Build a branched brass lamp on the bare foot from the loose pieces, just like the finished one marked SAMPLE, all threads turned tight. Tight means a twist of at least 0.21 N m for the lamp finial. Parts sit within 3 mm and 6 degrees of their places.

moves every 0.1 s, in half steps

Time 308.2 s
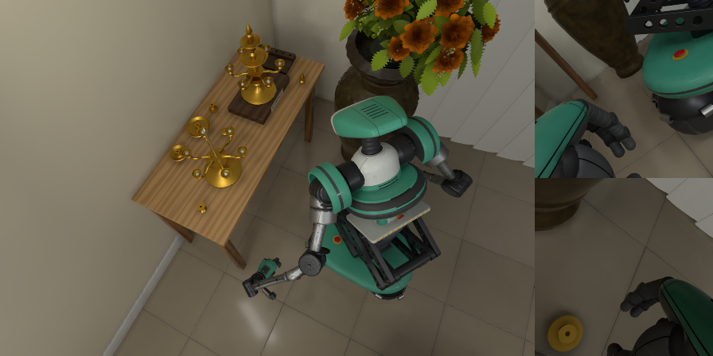C563 R649943460488595470554532578044t516533624i521590625m504594628r491531579l482532571e677834400 L477915329521596517450525417024t514473624i524434625m507434625r490460566l478460560e518832319

Rt499493501m500497499
Rt499497500m500497499
Rm500497499
Rm500497499
Rm500497499
Rm500498499
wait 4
R500498500
hold
hold
hold
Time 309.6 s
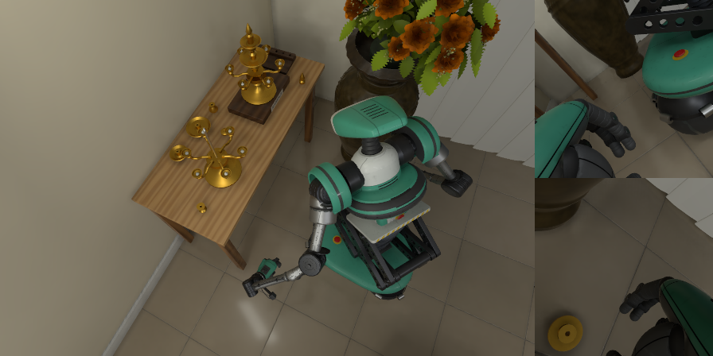C563 R648943460488595470554532578045t515528624i521588625m504588625r491531579l482532571e677834400 L477915329521596517450525417024t514473624i524434625m507434625r490460566l478460560e518832319

R496522499
R493546496
R490568493
R488580492502498501500
R486592490
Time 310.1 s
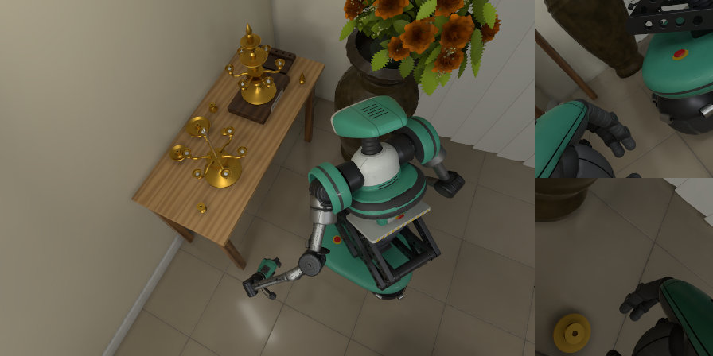C563 R647955459488595470553531578045t515528624i521588625m504588625r491531579l482532571e671841402 L477915329521596517450525417024t514473624i524434625m507434625r490460566l478460560e518832319

R486598490502498501500
R486596490502498501500
R486590490e444544539
R488578490502498501500e451536543
R492566493e460530548
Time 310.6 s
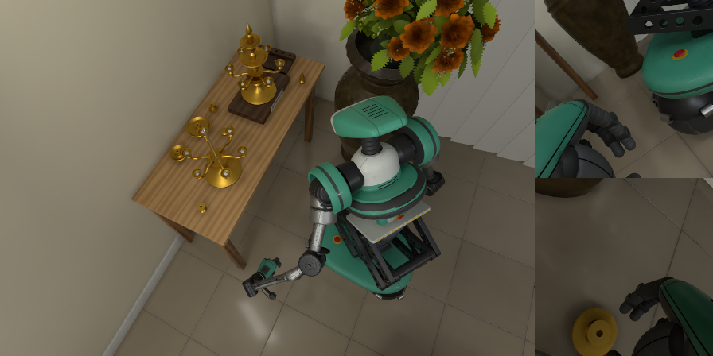C563 R644979457488595471552531580045t515528624i521588625m504588625r491531579l482532571e656853411 L477915329521596517450525417024t514473624i524434625m507434625r490460566l478460560e518832319

R493550496e464522541
R495538496
R497520497
R500506500500500500500
hold
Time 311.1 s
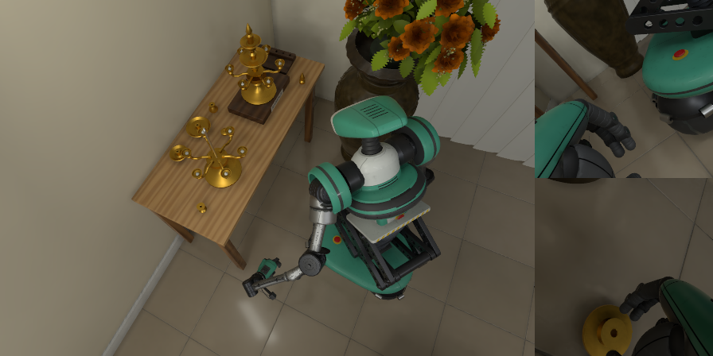C563 R643987456488595471552531580045t515528624i521588625m504588625r491531579l482532571e650857417 L477915329521596517450525417024t514473624i524434625m507434625r490460566l478460560e518832319

hold
hold
R503512497
R506526495
R504530495
R501526496
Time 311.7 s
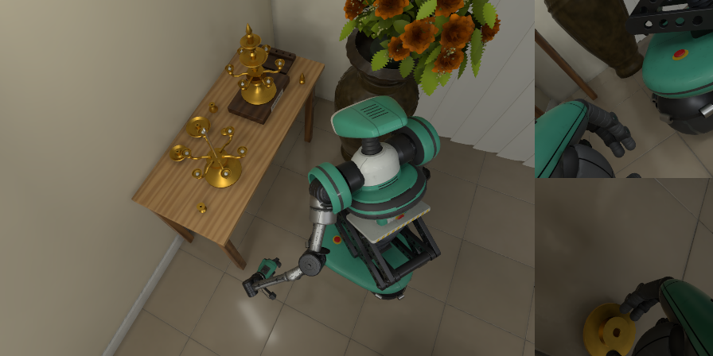C563 R644991455487595471552531580045t515528624i521588625m504588625r491531579l482532571e645858421 L477915329521596517450525417024t514473624i524434625m507434625r490460566l478460560e518832319

R499518497
R496512499
R499506502
R501504503
R501506503
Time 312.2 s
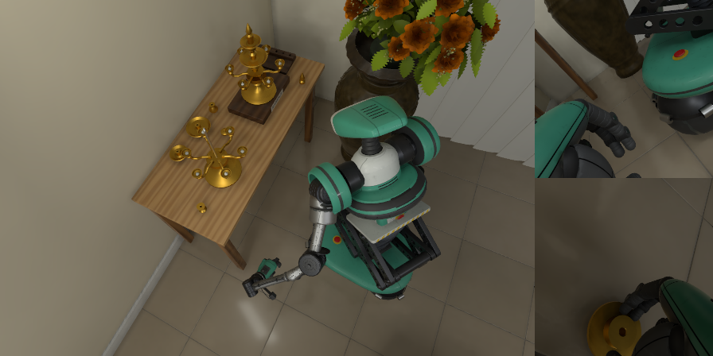C563 R644994456487595472552531580044t515528624i521587625m504588625r491531579l482532571e641860427 L477915329521596517450525417024t514473624i524434625m507434625r490460566l478460560e518832319

R502506501i499502500
R502506501i499502500
R504504501
R502504501
Ri500499500m500500501
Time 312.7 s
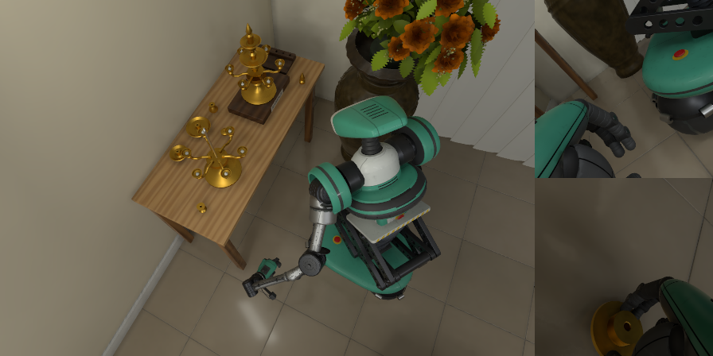C563 R644995456488595472552531580045t515528624i520589625m504588625r491531579l482532571e638860430 L477915329521596517450525417024t514473624i524434625m507434625r490460566l478460560e518832319

Ri501498500
Ri501499500m500502502
R499500497499500502500t500501500
Rt501502499m500503501
Rm501504500
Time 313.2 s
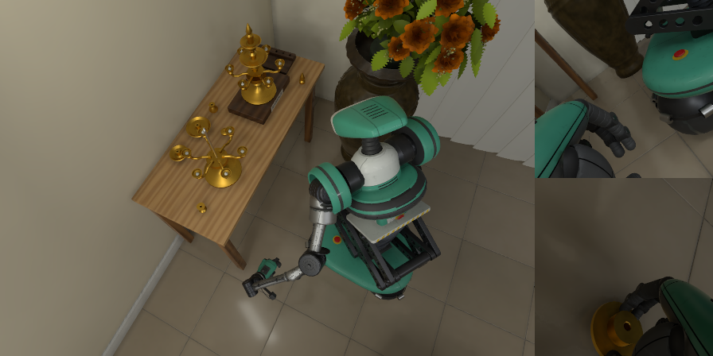C563 R644995456488595472552530580044t515528624i521588625m504588626r491531579l482532571e638860430 L477915329521596517450525417024t514473624i524434625m507434625r490460566l478460560e518832319

Rm501504500
Rt499513498i499490500m500492500
Rt498514498m500490500
Ri500490500
Rt499514497i501490500m500494500
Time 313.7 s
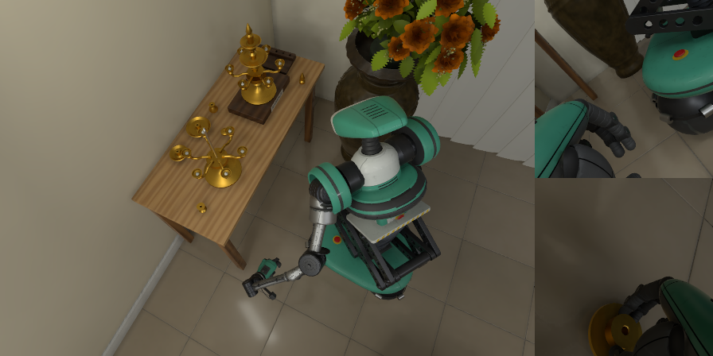C563 R644995456487595472552530580032t513536623i521583625m504582625r491531579l482532571e638860430 L477915329521596517450525417024t514473624i524434625m507434625r490460566l478460560e518832319

Ri501490499m500497500
Rt502507498
Rt503507498
hold
hold
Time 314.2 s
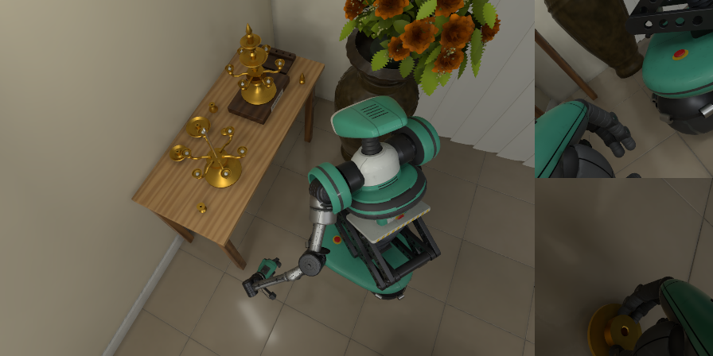C563 R644995456487595472552530580031t514535624i522581625m504581625r491531579l482532571e638860430 L477915329521596517450525417024t514473624i524434625m507434625r490460566l478460560e518832319

hold
Rt502490500i498498501m500500501
Rt504490500m500501500
Rt505490499i497497500m500501500
Rt501493500i499499500m500501500
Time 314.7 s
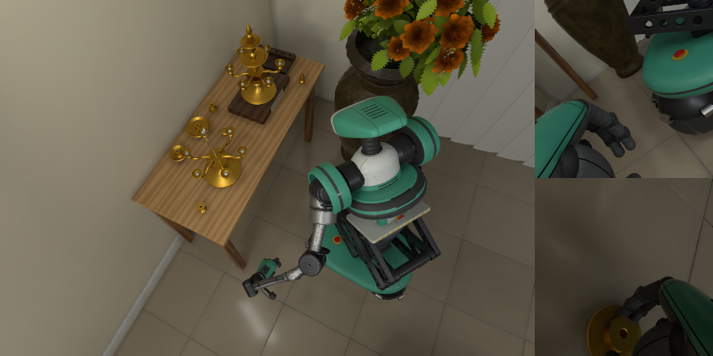C563 R644995457487595472552530580040t518526624i520580626m504582626r491531579l482532571e638860430 L477915329521596517450525417024t514473624i524434625m507434625r490460566l478460560e518832319

Rt498499500i499499500
Rt497502500
hold
hold
hold
R503504499t499501500
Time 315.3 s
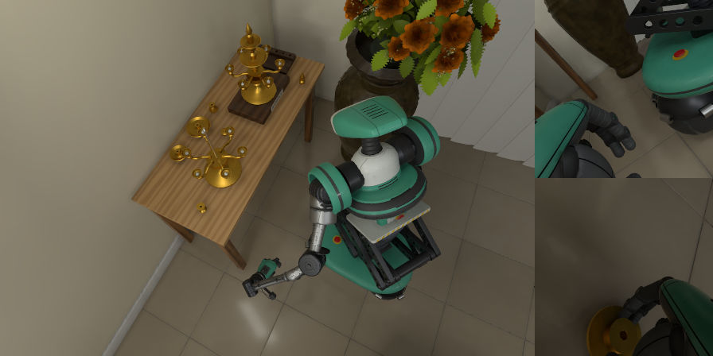C563 R644995457487595472552530580039t516526624i520579626m504582626r491531579l482532571e638860430 L477915329521596517450525417024t514473624i524434625m507434625r490460566l478460560e518832319

R502504501
R504504501
R504502501
R504502501
R503502503e483500526
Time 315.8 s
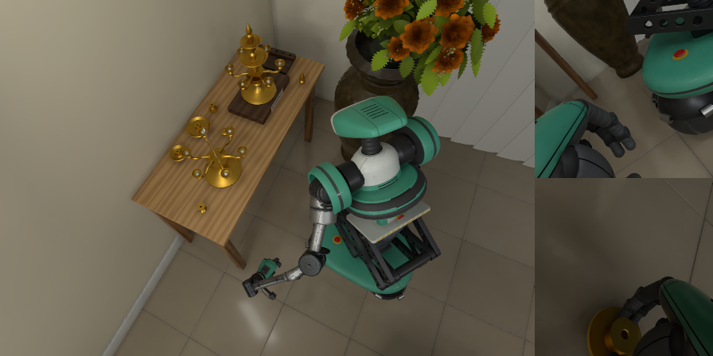C563 R645996457487595472552531580038t515527624i519579626m504581626r491531579l482532571e637860434 L477915329521596517450525417024t514473624i524434625m507434625r490460566l478460560e518832319

Re484500524
hold
hold
hold
Rt499508501
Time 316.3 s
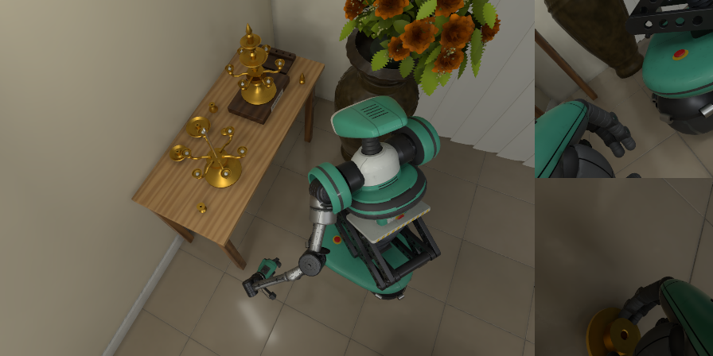C563 R645996458487595472552531580038t515527624i519579626m504582626r491531579l482532571e635860436 L477915329521596517450525417024t514473624i524434625m507434625r490460566l478460560e518832319

Rt500512499
Rt501513499
Rt502518496
Rt501518496m500499500
Ri500499500
Rt501518495
hold
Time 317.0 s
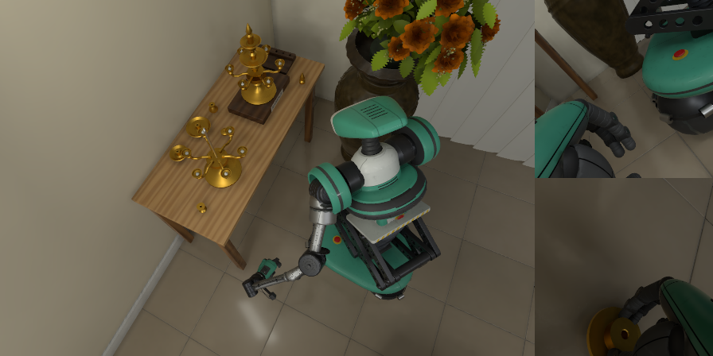C563 R645996458487595472552531580034t514531625i519579626m504582625r491531579l482532571e635860437 L477915329521596517450525417024t514473624i524434625m507434625r490460566l478460560e518832319

Rt502515496
hold
hold
Rt503515496m500493500
Rt504515496
Rt503512497
Rt503512497m500497500
Rt503512497
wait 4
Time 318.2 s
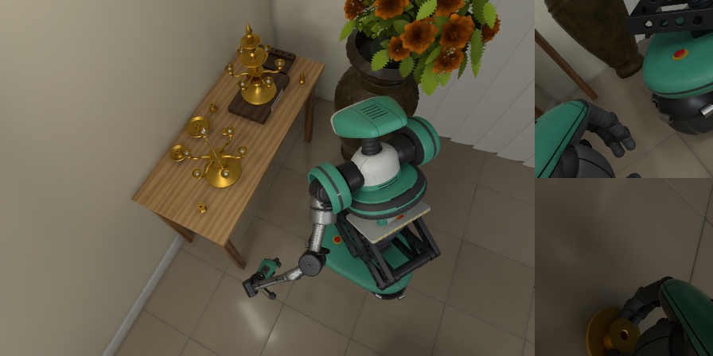C563 R645996458487595472552531580032t514530625i519579626m504577626r491531579l482532571e635860437 L477915329521596517450525417024t514473624i524434625m507434625r490460566l478460560e518832319

R496498499e511502470
R498492499e523500440
R502486501t502512497e526498435
R506482502t500510498i500497500m500495499e526494449
R502480501t497508498
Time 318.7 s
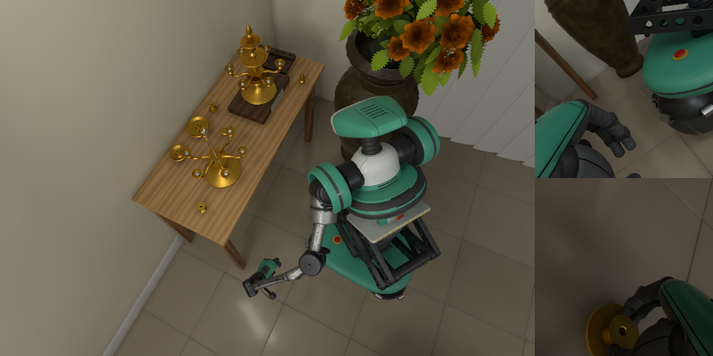C563 R645993458487595471552531580031t516534625i519582626m504579626r491531579l482532571e639860426 L477915329521596517450525417024t514473624i524434625m507434625r490460566l478460560e518832319

R500478500t496508498
R502480501t497509497i500496500
R502484501t498510497i500497500
R502490501
hold
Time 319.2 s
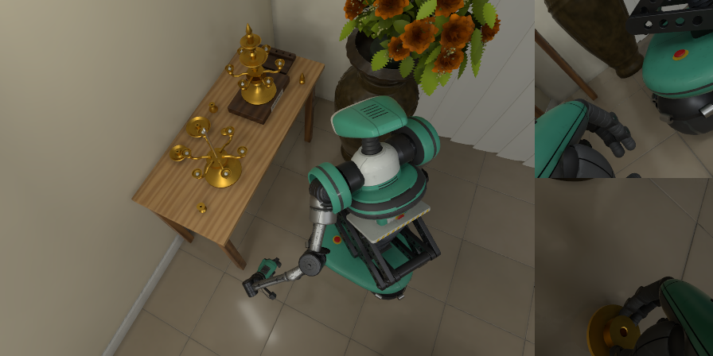C563 R645990458487595472552531580031t513535625i519582626m503580626r491531579l482532571e644858419 L477915329521596517450525417024t514473624i524434625m507434625r490460566l478460560e518832319

hold
hold
R500498500
hold
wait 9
R498492506503502499500
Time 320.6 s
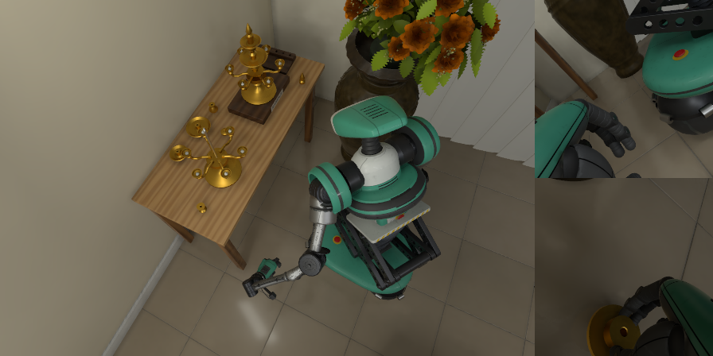C563 R645990458487595472552531580031t513535625i519582626m503580626r491531579l482532571e644858419 L477915329521596517450525417024t514473624i524434625m507434625r490460566l478460560e518832319

R495484511
R489474515503504499500
R488470517504504499500
R484464518504504501500e522490477
R482458517504504501500e533486481
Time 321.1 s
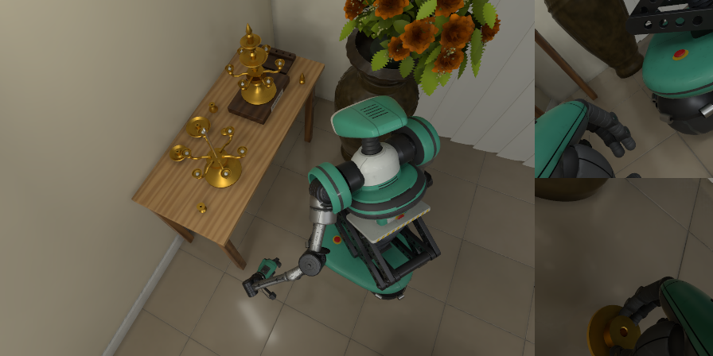C563 R642983462486596475554528579031t513535625i519582626m503580626r491531579l482532571e647857414 L477915329521596517450525417024t514473624i524434625m507434625r490460566l478460560e518832319

R476452518505506504500e545482483
R469448513504506508500e546482485
R463442512503506509500e544480480
R457436510505506512500e534478473
R454434507505506516500
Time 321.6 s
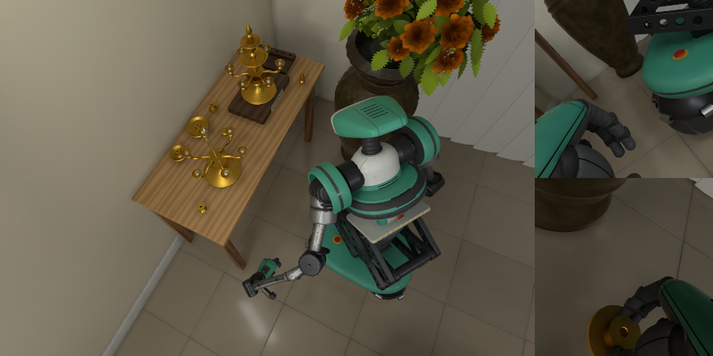C563 R634971465480596479556529577031t512535625i519582626m503580626r491531579l482532571e657852409 L477915329521596517450525417024t514473624i524434625m507434625r490460566l478460560e518832319

R452432506507504519500
R452434506506504521500
R451434504507504523500
R448436505510504528500
R448436505511504531500
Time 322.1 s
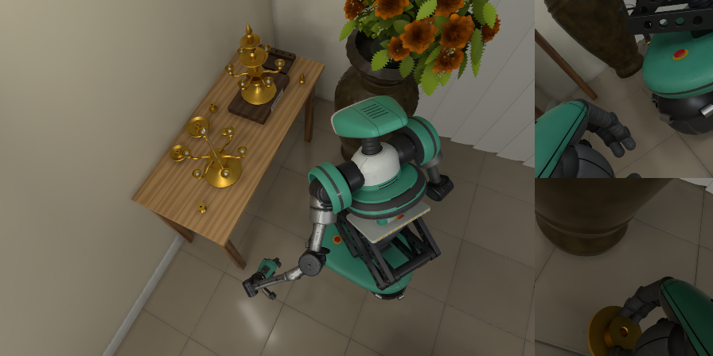C563 R620954466461591486553535577031t512535625i519582626m503580626r491531579l482532571e662846400 L477915329521596517450525417024t514473624i524434625m507434625r490460566l478460560e518832319

R450436506511504531500e523476480
R450436506513504533500e522476482
R452438506513506533500e518478483
R454440507512506535500
R456440507513506533500
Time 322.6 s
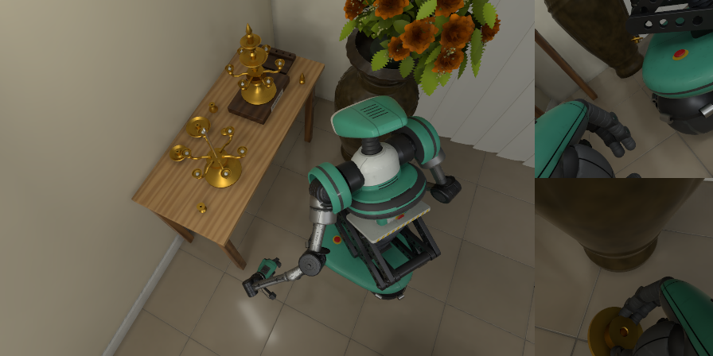C563 R605937468435576497545541579031t511535625i519582626m503580626r491531579l482532571e667840395 L477915329521596517450525417024t514473624i524434625m507434625r490460566l478460560e518832319

R458440506515504534500
R460440507514504536500
R463442505512506535500
R464440508512506535500
R465438506513506533500
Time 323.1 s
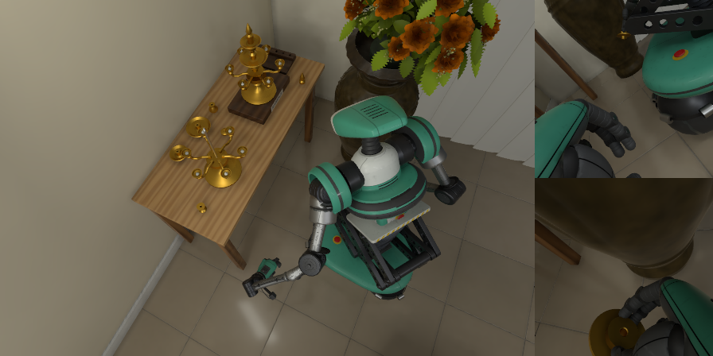C563 R595922469416553508536544582031t511535625i519582626m503580626r491531579l482532571e669836392 L477915329521596517450525417024t514473624i524434625m507434625r490460566l478460560e518832319

R469438507513504533500
R469438505512504535500
R473438506512506535500
R474436504510506535500
R476436503510506535500
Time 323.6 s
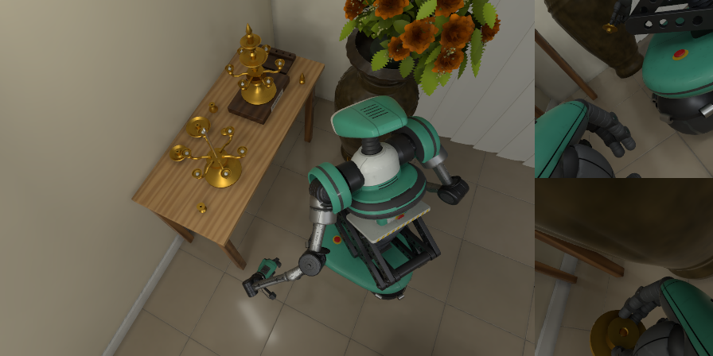C563 R587905471405525516526546585031t510535624i519582626m503581626r491531579l482532571e671834391 L477915329521596517450525417024t514473624i524434625m507434625r490460566l478460560e518832319

R478434504512504535500t507509498i500497500
R480436504512504535500t510509498i500498500
R482436503512504535500
R485436502510504535500t506507498e499500497
R487440502510504535500t499503499e495502496
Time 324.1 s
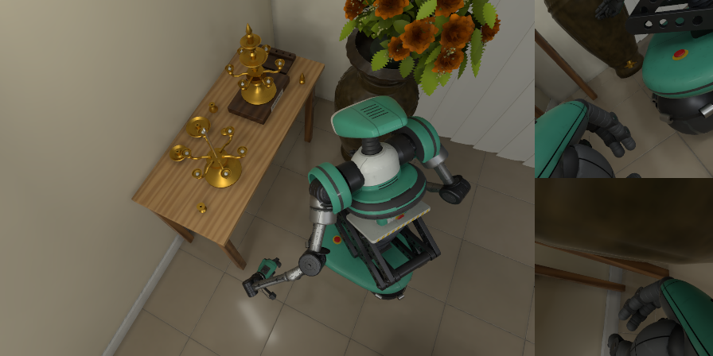C563 R582887472402494520516544589017t520544622i519580626m504573625r491531579l482532571e672833391 L477915329521596517450525417024t514473624i524434625m507434625r490460566l478460560e518832319

R487438502510504535500t496502499e494504498
R489438503512504535500e497504503
R489438501512504535500e495506503
R492440500511504533500e494508505
R492444500510504530500e494508500
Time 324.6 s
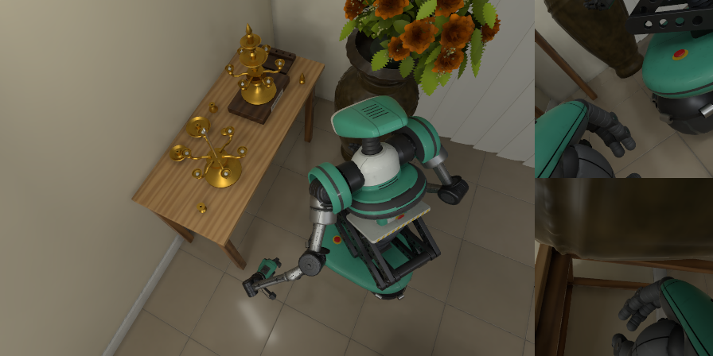C563 R580871472409465522507539592016t516546622i519580626m504573625r491531579l482532571e671834391 L477915329521596517450525417024t514473624i524434625m507434625r490460566l478460560e518832319

R492446500510504530500
R494450500510502528500
R494456498509502524500
R496464499508502521500
R496468499507502519500
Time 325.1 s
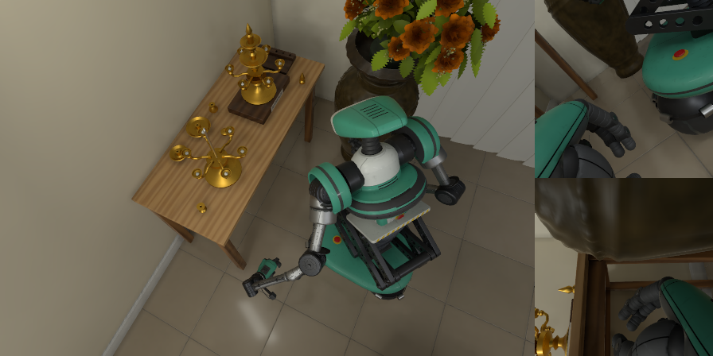C563 R579859472420444520501533594016t516546622i519580626m504573625r491531579l482532571e669836392 L477915329521596517450525417024t514473624i524434625m507434625r490460566l478460560e518832319

R496472499505502516500
R497476497505500512500
R499486497504500508500
hold
hold
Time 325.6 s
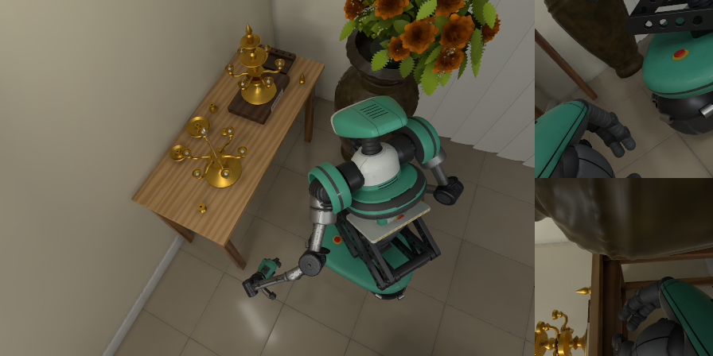C563 R578855471424438519499530595016t516546622i519580626m504573625r491531579l482532571e668837392 L477915329521596517450525417024t514473624i524434625m507434625r490460566l478460560e518832319

hold
hold
hold
R495508503498498493500
R491518503496498484500
R486526504494496477500
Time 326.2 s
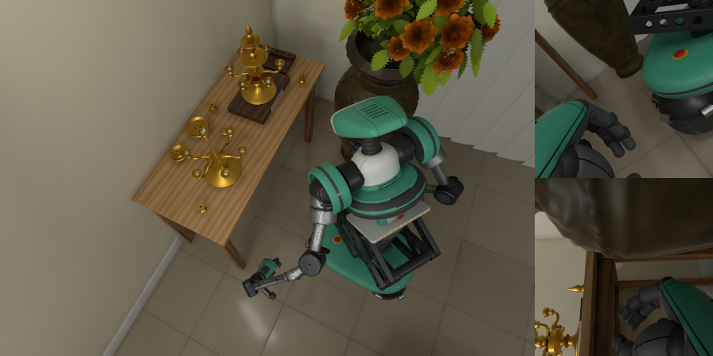C563 R577858472420443519500531595016t516546622i519580626m504573625r491531579l482532571e668837392 L477915329521596517450525417024t514473624i524434625m507434625r490460566l478460560e518832319

R487532502494496471500
R487538502494494467500
R487544502495494463500
R489548503493494460500
R493552502493494460500
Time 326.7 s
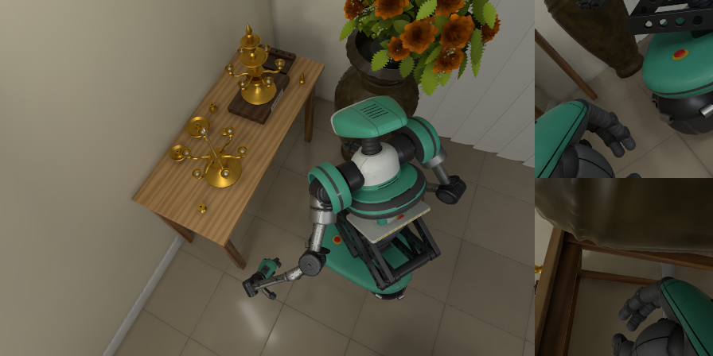C563 R573868472407468517505535594016t516546622i519580626m504573625r491531579l482532571e670836393 L477915329521596517450525417024t514473624i524434625m507434625r490460566l478460560e518832319

R498552499493494460500
R501552498493492460500
R505550497492492460500
R511552497492494460500
R516552496493494460500
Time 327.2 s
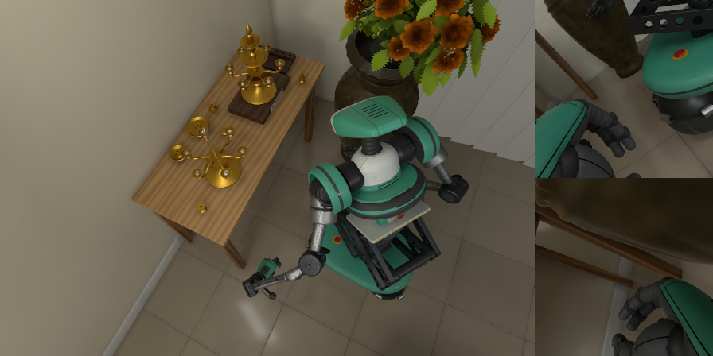C563 R574884472401506512513537592016t516546622i519580626m504573625r491531579l482532571e672834393 L477915329521596517450525417024t514473624i524434625m507434625r490460566l478460560e518832319

R518550495493494460500
R523550494493494460500
R527548494493494460500
R531546493493492460500
R535544494494492458500
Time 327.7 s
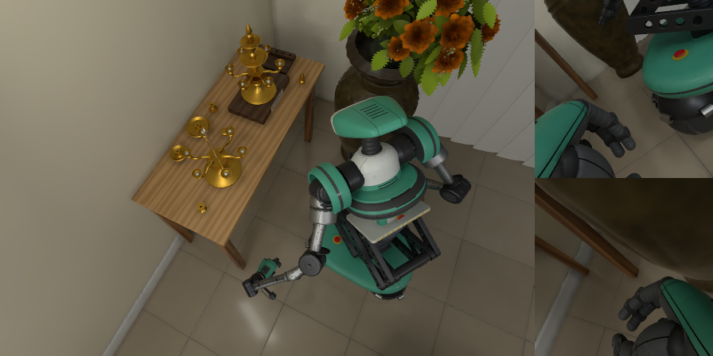C563 R581898470408539505520536591016t516546622i519580626m504573625r491531579l482532571e673833392 L477915329521596517450525417024t514473624i524434625m507434625r490460566l478460560e518832319

R540544493493494460500e510494503
R542542492493494460500
R547538491492494460500
R550534493492494460500
R554532489492494460500
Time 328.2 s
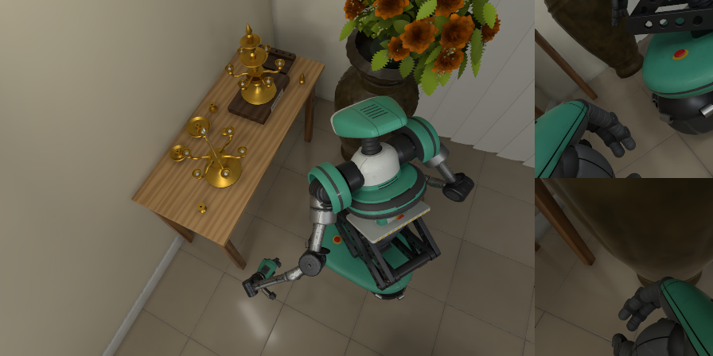C563 R593909468427568497528533590016t516546622i519580626m504573625r491531579l482532571e675831393 L477915329521596517450525417024t514473624i524434625m507434625r490460566l478460560e518832319

R555530490492496460500
R560526489492496460500
R562522490491496462500
R564518488489494461500e515492513
R567514487489496461500e516492515
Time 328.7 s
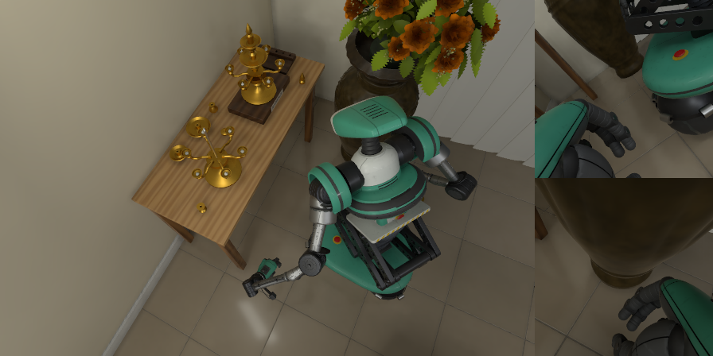C563 R610916465455588489535529589016t516546622i519580626m504573625r491531579l482532571e678829394 L477915329521596517450525417024t514473624i524434625m507434625r490460566l478460560e518832319

R569510488489496461500
R567506485488498463500
R560500487490498465500
R554498489490498470500
R545498491493498475500
